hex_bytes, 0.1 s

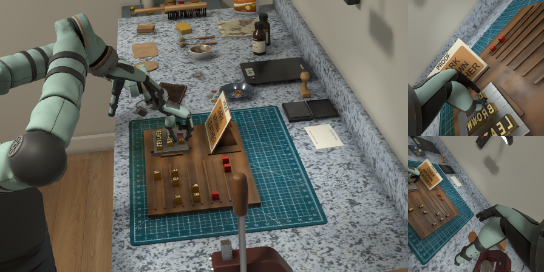R -181 626 1248, 0 100 0, 96 0 27, 81, tips 13 -10 103, 18 89 104, 3 90 105. L -121 906 1610, 0 100 0, -99 0 -11, 10, tips 13 -23 104, 13 -56 105, 5 -36 59. Base. Camera 952, -3 49 87, 100 6 0

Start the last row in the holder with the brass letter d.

8008008008008008000008008008008008008008008008008408207BD800800800D1D80080080080080080080080180C800800800
